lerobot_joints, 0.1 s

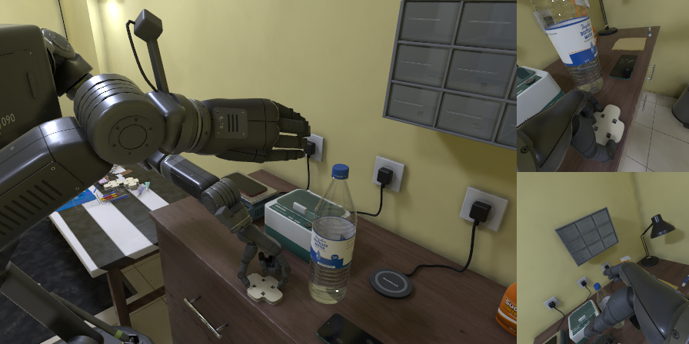R joints 55 52 -34 99 -94 46 -127, 563 -177 436, 12 88 -46, 99 -8 12, 96, tips 15 -12 123, 21 106 124, 4 106 125, -13 107 122, -28 104 102. L joints 39 5 -52 63 20 -44 56, 567 -49 18, 0 -42 -91, -100 -1 0, 42, tips 15 -8 118, 15 -86 119, 6 -43 74, -10 -40 66, -22 -39 60. Torso joints 345. Camera 589 -673 606, -5 90 -44, 100 6 0
{"right_j1.pos": 55.3, "right_j2.pos": 51.8, "right_j3.pos": -34.5, "right_j4.pos": 99.2, "right_j5.pos": -94.4, "right_j6.pos": 46.3, "right_j7.pos": -126.7, "right_grip.pos": 100, "right_thumb_x.pos": 14.9, "right_thumb_y.pos": -12.0, "right_thumb_z.pos": 123.1, "right_index_x.pos": 21.1, "right_index_y.pos": 105.6, "right_index_z.pos": 124.2, "right_middle_x.pos": 3.9, "right_middle_y.pos": 106.3, "right_middle_z.pos": 125.3, "right_ring_x.pos": -12.6, "right_ring_y.pos": 106.7, "right_ring_z.pos": 121.6, "right_little_x.pos": -28.1, "right_little_y.pos": 104.4, "right_little_z.pos": 102.2, "left_j1.pos": 39.0, "left_j2.pos": 5.0, "left_j3.pos": -51.8, "left_j4.pos": 62.6, "left_j5.pos": 19.8, "left_j6.pos": -44.0, "left_j7.pos": 55.9, "left_grip.pos": 44, "left_thumb_x.pos": 15.5, "left_thumb_y.pos": -8.0, "left_thumb_z.pos": 118.1, "left_index_x.pos": 15.1, "left_index_y.pos": -86.2, "left_index_z.pos": 118.6, "left_middle_x.pos": 6.3, "left_middle_y.pos": -43.4, "left_middle_z.pos": 74.0, "left_ring_x.pos": -9.9, "left_ring_y.pos": -40.3, "left_ring_z.pos": 65.9, "left_little_x.pos": -21.5, "left_little_y.pos": -39.0, "left_little_z.pos": 59.6, "t1.pos": 344.6}

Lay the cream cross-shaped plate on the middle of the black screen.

{"right_j1.pos": 55.3, "right_j2.pos": 51.8, "right_j3.pos": -34.5, "right_j4.pos": 99.3, "right_j5.pos": -94.3, "right_j6.pos": 46.3, "right_j7.pos": -126.7, "right_grip.pos": 100, "right_thumb_x.pos": 14.9, "right_thumb_y.pos": -12.0, "right_thumb_z.pos": 123.1, "right_index_x.pos": 21.1, "right_index_y.pos": 105.6, "right_index_z.pos": 124.3, "right_middle_x.pos": 3.9, "right_middle_y.pos": 106.3, "right_middle_z.pos": 125.3, "right_ring_x.pos": -12.6, "right_ring_y.pos": 106.7, "right_ring_z.pos": 121.6, "right_little_x.pos": -28.1, "right_little_y.pos": 104.3, "right_little_z.pos": 102.2, "left_j1.pos": 38.7, "left_j2.pos": 4.6, "left_j3.pos": -51.8, "left_j4.pos": 61.2, "left_j5.pos": 19.4, "left_j6.pos": -42.7, "left_j7.pos": 55.7, "left_grip.pos": 44, "left_thumb_x.pos": 15.4, "left_thumb_y.pos": -7.9, "left_thumb_z.pos": 118.1, "left_index_x.pos": 15.2, "left_index_y.pos": -86.2, "left_index_z.pos": 118.6, "left_middle_x.pos": 6.3, "left_middle_y.pos": -43.4, "left_middle_z.pos": 74.7, "left_ring_x.pos": -9.9, "left_ring_y.pos": -40.3, "left_ring_z.pos": 66.0, "left_little_x.pos": -21.3, "left_little_y.pos": -39.0, "left_little_z.pos": 59.7, "t1.pos": 344.7}
